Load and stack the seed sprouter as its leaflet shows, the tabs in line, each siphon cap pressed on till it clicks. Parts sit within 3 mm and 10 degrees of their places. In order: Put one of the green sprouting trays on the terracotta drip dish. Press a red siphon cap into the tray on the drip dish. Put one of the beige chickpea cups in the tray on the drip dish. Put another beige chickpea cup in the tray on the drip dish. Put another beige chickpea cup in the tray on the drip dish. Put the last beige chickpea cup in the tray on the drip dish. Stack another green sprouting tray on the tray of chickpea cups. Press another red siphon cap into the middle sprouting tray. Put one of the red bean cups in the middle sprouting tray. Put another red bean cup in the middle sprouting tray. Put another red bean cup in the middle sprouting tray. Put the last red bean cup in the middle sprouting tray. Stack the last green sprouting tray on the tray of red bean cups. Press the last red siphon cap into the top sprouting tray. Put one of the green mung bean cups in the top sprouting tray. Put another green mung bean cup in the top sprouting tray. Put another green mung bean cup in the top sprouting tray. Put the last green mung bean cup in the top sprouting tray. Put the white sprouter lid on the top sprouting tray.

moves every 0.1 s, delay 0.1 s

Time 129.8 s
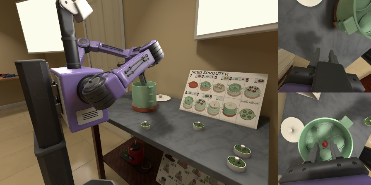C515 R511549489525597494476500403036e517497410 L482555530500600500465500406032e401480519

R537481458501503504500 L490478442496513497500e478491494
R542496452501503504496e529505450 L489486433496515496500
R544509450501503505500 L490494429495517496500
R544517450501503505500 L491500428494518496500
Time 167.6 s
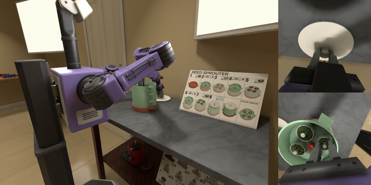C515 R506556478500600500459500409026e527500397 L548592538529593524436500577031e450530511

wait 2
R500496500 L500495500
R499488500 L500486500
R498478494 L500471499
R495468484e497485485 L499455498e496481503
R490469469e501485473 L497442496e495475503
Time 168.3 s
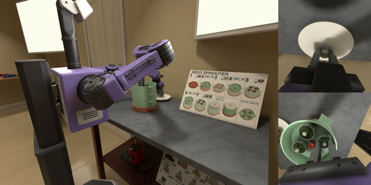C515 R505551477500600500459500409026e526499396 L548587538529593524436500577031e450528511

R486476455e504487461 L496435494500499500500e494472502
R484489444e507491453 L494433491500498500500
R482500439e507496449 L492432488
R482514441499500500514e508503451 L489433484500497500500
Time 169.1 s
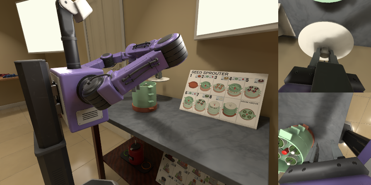C515 R496554446501600501459501409040e530497371 L542545529528592526432500574031e444508512

R495553487 L468467451500493501500
R497544493 L465478447500492501500
R498533496 L462488444499492501500
R499521498 L461496443499491501500e479474498
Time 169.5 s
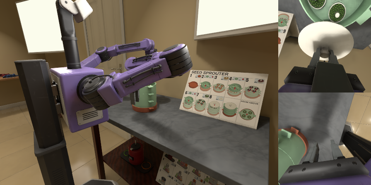C515 R495570442500600500459500409040e533505369 L532535513526592528427500568031e437497513

L461501442499491501500e482477495
R500504500 L464507445500492501500
L468513451500493501500
L475517462500495501500
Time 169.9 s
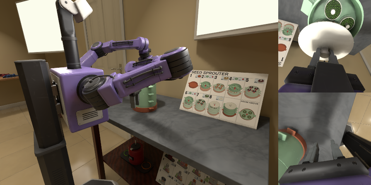C515 R494574442500600500459500409040e534507369 L520535495523592530421500561031e430488512

L484519475499496501500
L491516487
hold
hold
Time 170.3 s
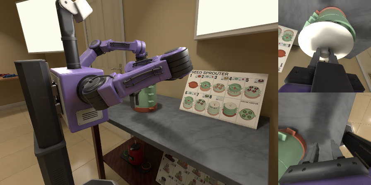C515 R494574442500600500459500409040e534507369 L515540487521593531418500557031e429485510

hold
hold
L496502504
L492503509
L489506511
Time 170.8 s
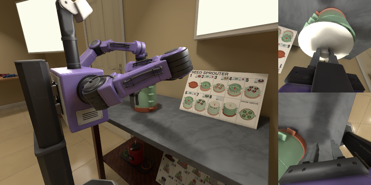C515 R494574442500600500459500409040e534507369 L514541487521593531418500557031e429485510

L490507510e492504512
L493509506
L497509503
L499509500
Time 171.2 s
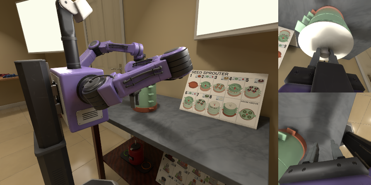C515 R494574442500600500459500409040e534507369 L511543491521593530418500557031e426486514

L500507500
L500505500
L500504500
hold
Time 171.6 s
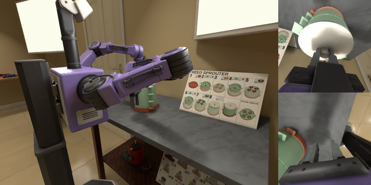C515 R494574442500600500459500409040e534507369 L511546491521593531418500557031e426487515

hold
hold
L500500500500500500519
hold
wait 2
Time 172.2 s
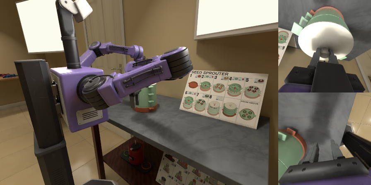C515 R494574442500600500459500409040e534507369 L511547491521593530418500557031e426487515

hold
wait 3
L499499500
L499492500
L498482500
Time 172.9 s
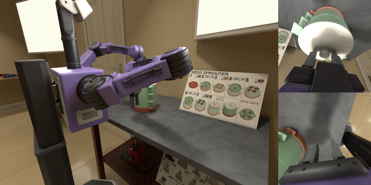C515 R494574442500600500459500409040e534507369 L511547491521593530418500557050e426487515

L489472503498500501500
L476467508497500503500
L460472514494500504500e463495517
L447481519492500506500e454500524
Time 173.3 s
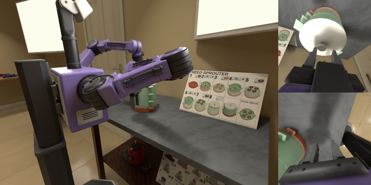C515 R495574442500600500459500409040e534507369 L507538492520594528418500557050e422485515

L439491522490500507500e447506528
L435497523490500508540e444510527
L434500523490500508540
L434502522490500508524
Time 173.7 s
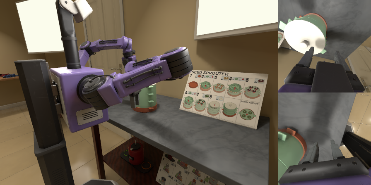C515 R494574442500600500459500409040e534507369 L487535499514597518418501558085e406485523

L434503522490500508500
L436505522490500508500
L441507520491500508500
L449509517492500507500
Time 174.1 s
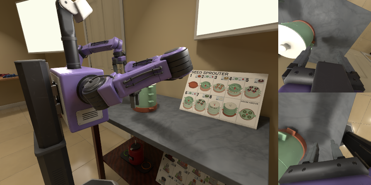C515 R494574442500600500459500409040e534507369 L466536507506600507418501558094e387492530

L462510512494500506500
L474510508496500504500
L486508504
L493505502
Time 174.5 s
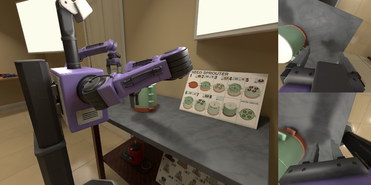C515 R494574442500600500459500409040e534507369 L454539511501600501418501558094e375499532

hold
hold
hold
hold
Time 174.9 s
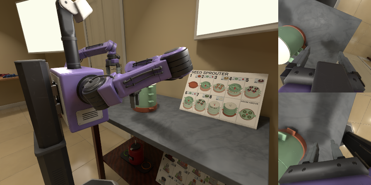C515 R494574442500600500459500409040e534507369 L453539511500600500418500558094e373500532

hold
hold
hold
hold
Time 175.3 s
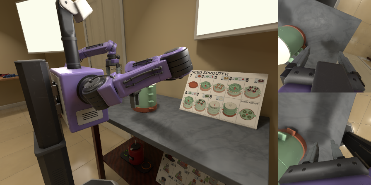C515 R494574442500600500459500409040e534507369 L453539511500600500418500558094e373500532

hold
hold
hold
hold
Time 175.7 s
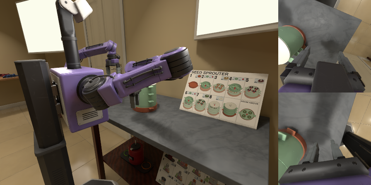C515 R494574442500600500459500409040e534507369 L453539511500600500418500558094e373500532

done
